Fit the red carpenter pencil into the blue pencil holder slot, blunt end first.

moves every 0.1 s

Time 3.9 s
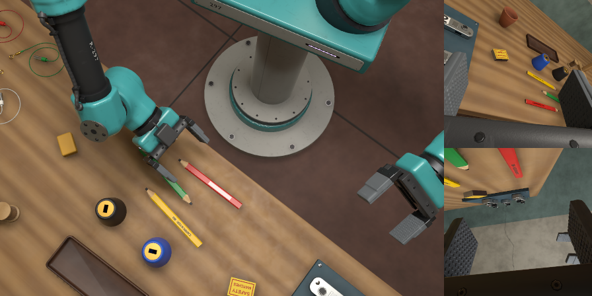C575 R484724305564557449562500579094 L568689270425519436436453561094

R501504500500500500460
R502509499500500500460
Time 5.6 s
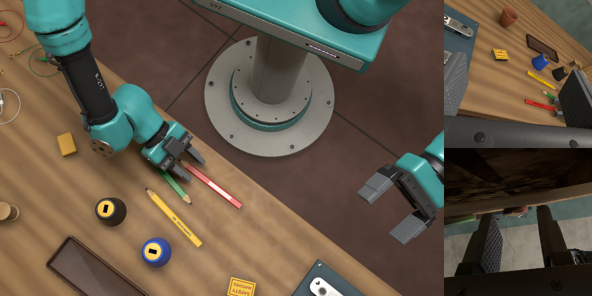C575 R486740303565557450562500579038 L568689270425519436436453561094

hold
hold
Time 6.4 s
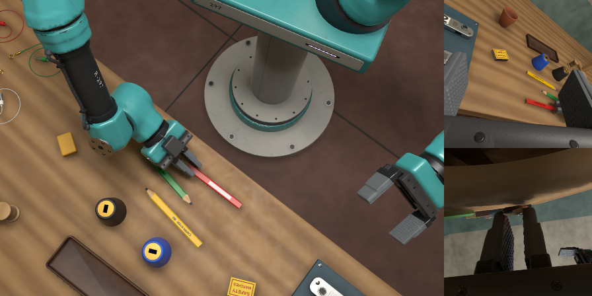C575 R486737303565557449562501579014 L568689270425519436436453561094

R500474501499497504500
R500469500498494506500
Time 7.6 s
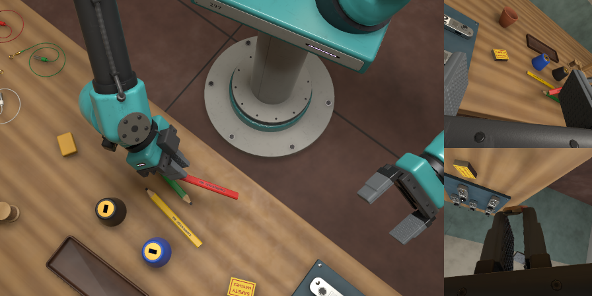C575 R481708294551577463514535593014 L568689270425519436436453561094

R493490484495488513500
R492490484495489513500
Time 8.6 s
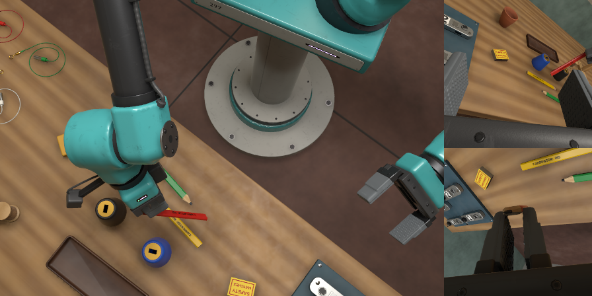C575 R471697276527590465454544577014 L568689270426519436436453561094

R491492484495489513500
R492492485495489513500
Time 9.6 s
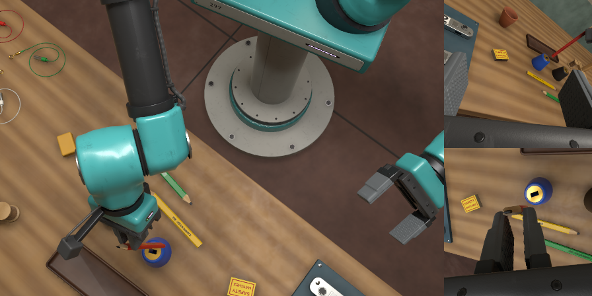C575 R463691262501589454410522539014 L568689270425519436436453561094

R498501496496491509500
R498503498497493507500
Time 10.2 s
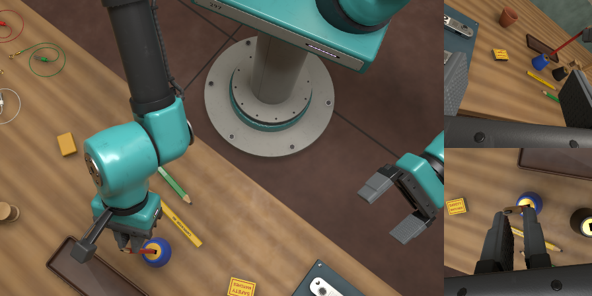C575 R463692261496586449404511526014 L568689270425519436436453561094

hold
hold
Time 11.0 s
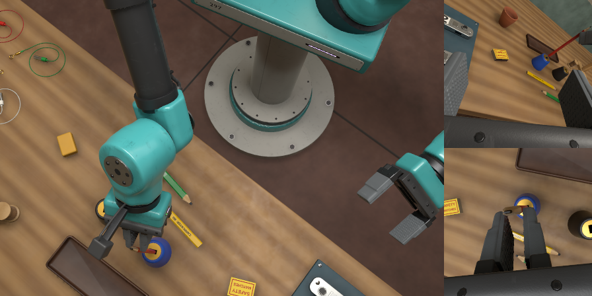C575 R466695261489584447403503524014 L568689270425519436436453561094

R503506502499499503500
R502504501499500501500
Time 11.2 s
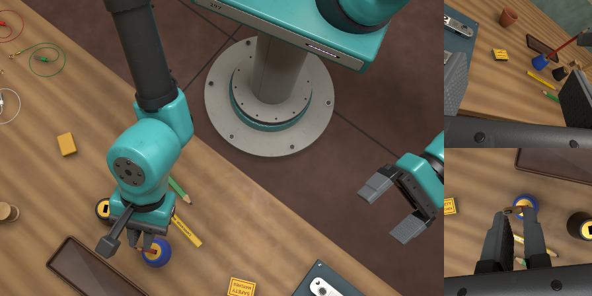C575 R466696262487583446403500524014 L568689270425519436436453561094

R501502500
R500502500
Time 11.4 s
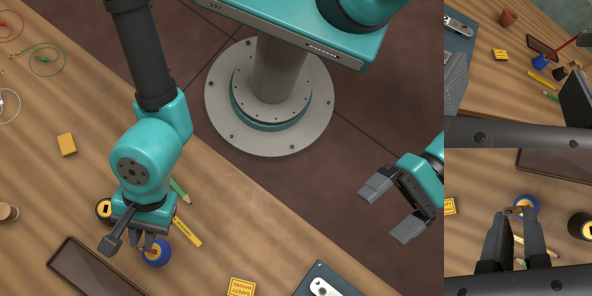C575 R467697262487583446403500524014 L568689270425519436436453561094

hold
hold
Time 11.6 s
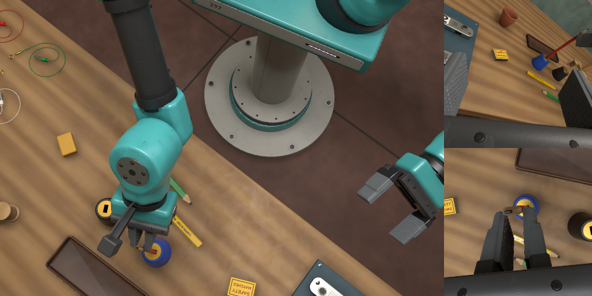C575 R467697262487583446403500524014 L568689270425519436436453561094

R500501500
R499502501
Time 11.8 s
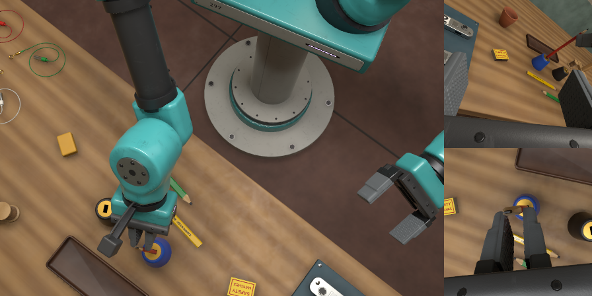C575 R467697262487583446403500524014 L568689270425519436436453561094

R499504501
R499504500
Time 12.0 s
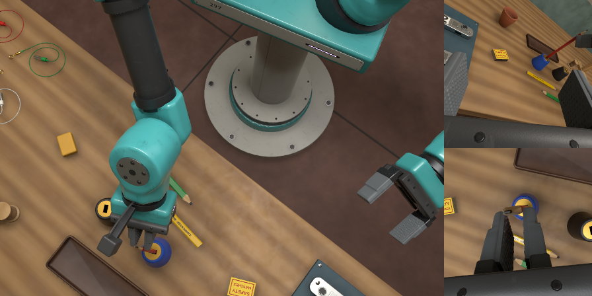C575 R466698262487583446403500524014 L568689270425519436436453561094

R500503500
hold
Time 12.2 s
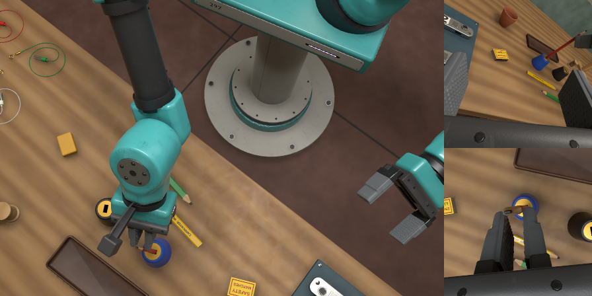C575 R466699262487583446403500524014 L568689270425519436436453561094

hold
hold
R500504499
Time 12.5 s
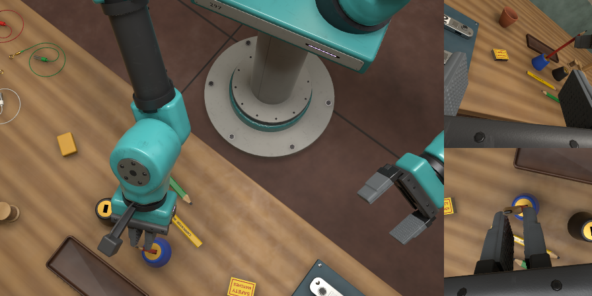C575 R466699262487583446403500524014 L568689270425519436436453561094

R500508499
R500511500
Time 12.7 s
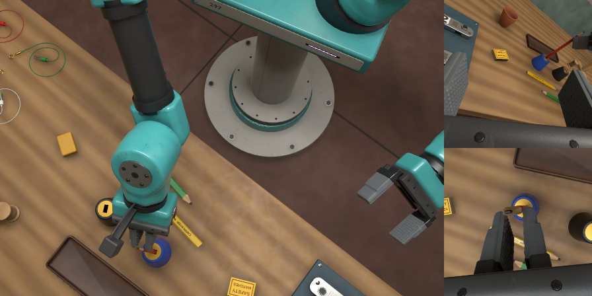C575 R466701262487583446403500524014 L568689270425519436436453561094

R500512501
R500513500
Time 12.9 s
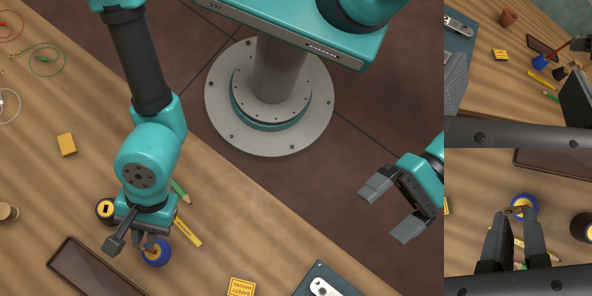C575 R466704262487583446403500524014 L568689270425519436436453561094

R500513500
R500513500
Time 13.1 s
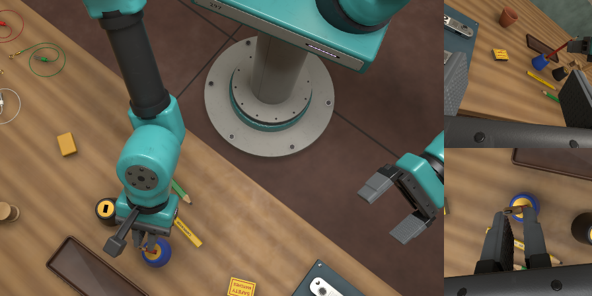C575 R466707262487583446403500524014 L568689270425519436436453561094

R500511500
R500508500
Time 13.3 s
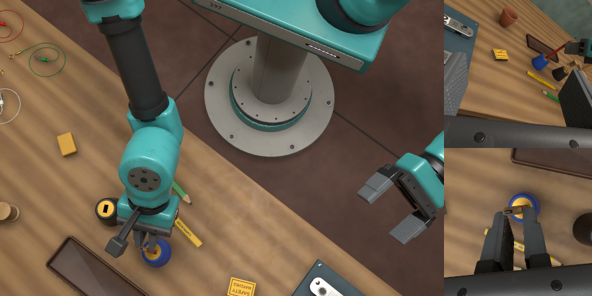C575 R467709262487583446403500524014 L568689270425519436436453561094

R500506500
R500505500
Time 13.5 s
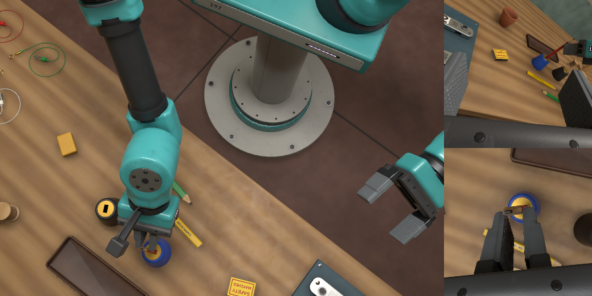C575 R467710262487583446403500524014 L568689270425519436436453561094

R500503500
R500502500
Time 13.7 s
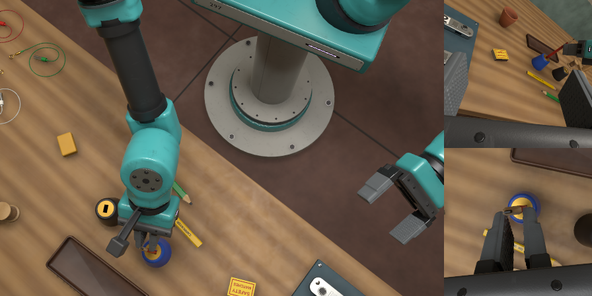C575 R466710262487583445403501524014 L568689270425519436436453561094

hold
hold
R500502500500500500533
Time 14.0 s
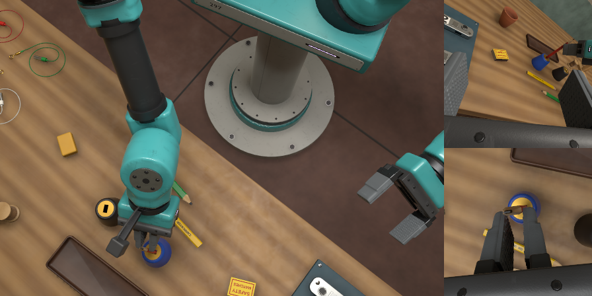C575 R467710262487583445403501524014 L568689270425519436436453561094

hold
hold
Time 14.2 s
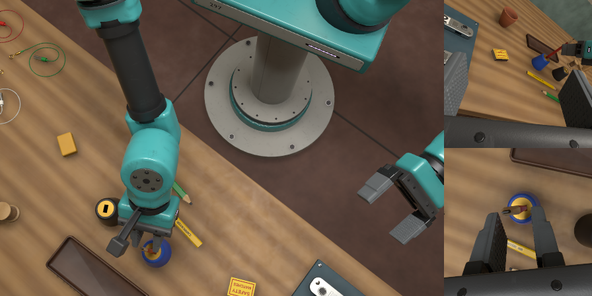C575 R466711262487583445403501524032 L568689270425519436436453561094

hold
hold
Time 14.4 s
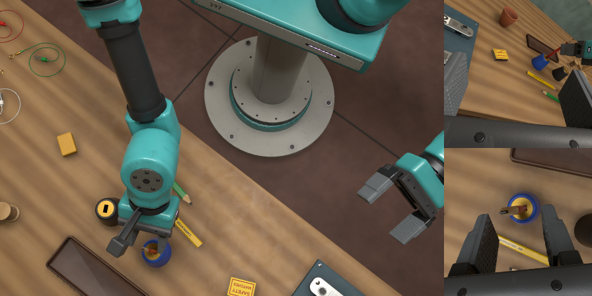C575 R466711262487583445403501524047 L568689270425519436436453561094

hold
R500498503
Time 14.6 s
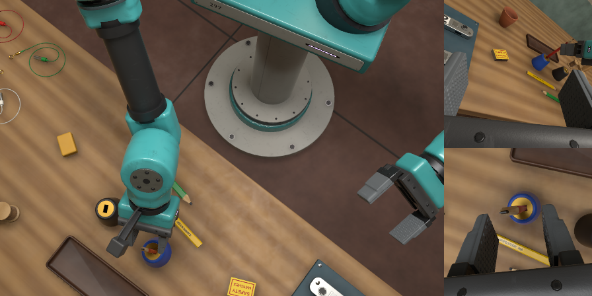C575 R467711262487583445403501524047 L568689270425519436436453561094

R502495508
R503491514
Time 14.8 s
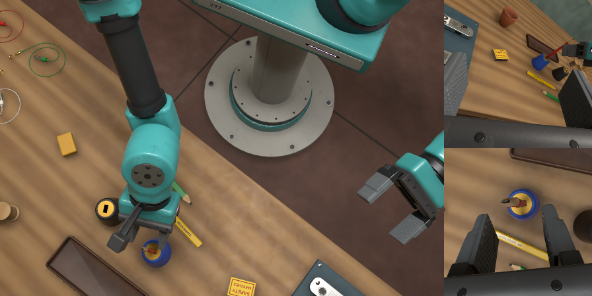C575 R467710264487583445403501524047 L568689270425519436436453561094

R504488518
R505484521
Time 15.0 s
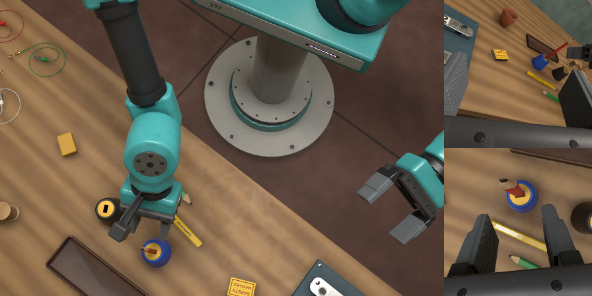C575 R468706269487583445403500524047 L568689270425519436436453561094

R505479524
R505478524
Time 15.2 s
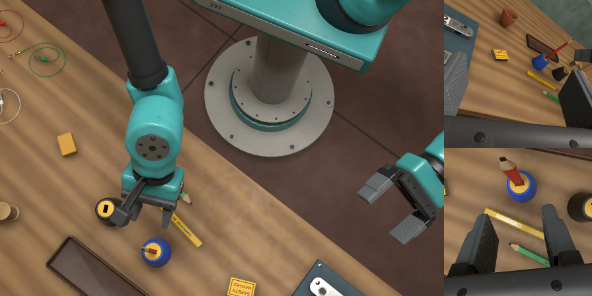C575 R469701274487583445403500524047 L568689270425519436436453561094

R505479522
R504482517
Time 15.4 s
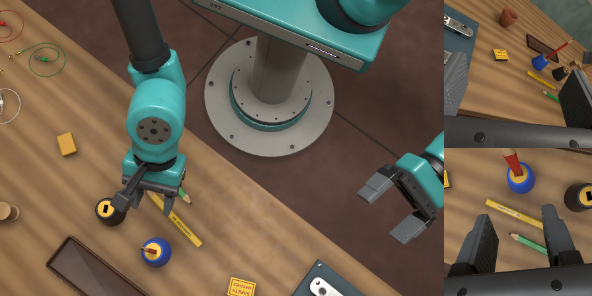C575 R470697279487583445403501524047 L568689270425519436436453561094

R503484513
R502490509
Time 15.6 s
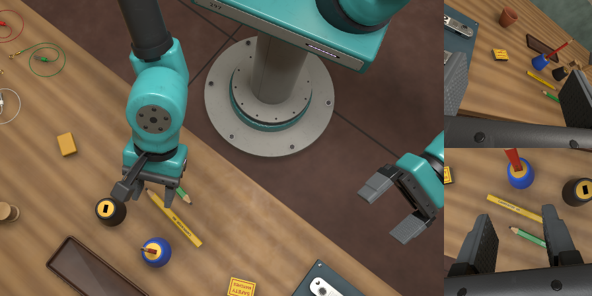C575 R471694281487583445403501524047 L568689270425519436436453561094

hold
R500499501
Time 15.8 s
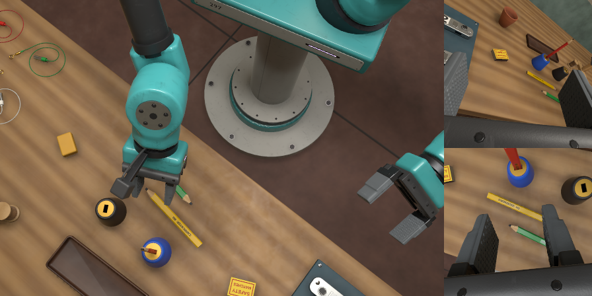C575 R471693282487583445403500524047 L568689270425519436436453561094

hold
hold
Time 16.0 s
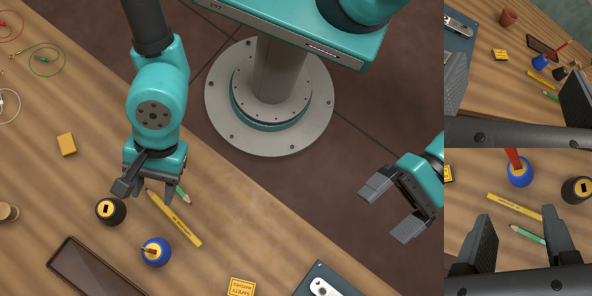C575 R471693282487583445403500524047 L568689270425519436436453561094

hold
hold
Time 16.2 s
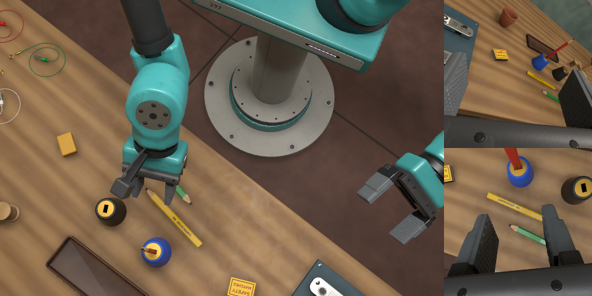C575 R471693282487583445403500524047 L568689270425519436436453561094

hold
hold
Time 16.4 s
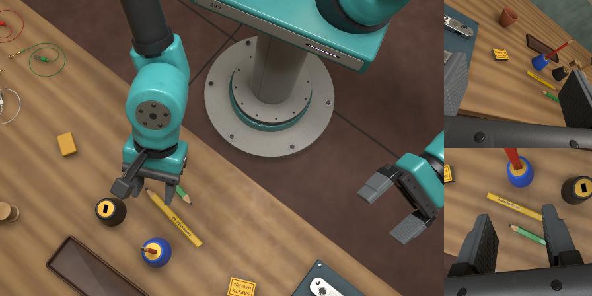C575 R471693282487583445403500524047 L568689270425519436436453561094

hold
hold
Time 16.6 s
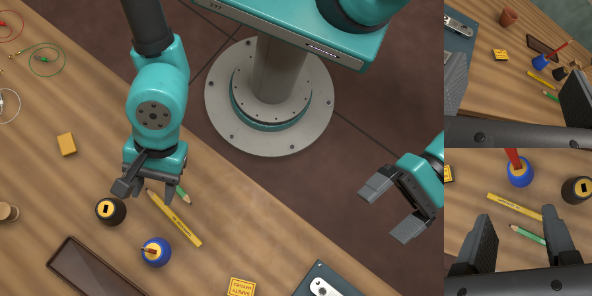C575 R471693282487583445403500524047 L568689270425519436436453561094

done
